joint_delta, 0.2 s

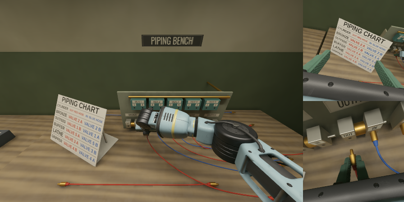R joints 102 3 -94 68 57 -72 73, 626 27 927, 48 0 -88, -2 -100 -1, 15. L joints 82 129 -45 123 121 -41 -5, 360 516 1251, 83 -9 -55, -11 -99 0, 110. Torso joints 460. Base. Camera 171 0 1403, 87 0 -49, 0 -100 0

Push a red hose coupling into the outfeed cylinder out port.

R489482497441501531466485 L500500498500500501499500 B500500500
